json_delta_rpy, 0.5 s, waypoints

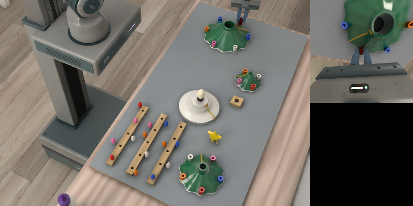R 546 393 54, 0 0 -100, -96 -28 0, 13. Base. Camera 786 -860 1155, -27 52 -81, 89 46 0

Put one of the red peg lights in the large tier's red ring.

{"arm": {"position": {"x": 0.1, "y": 0.4, "z": 0.9}, "grip": 0.25}}
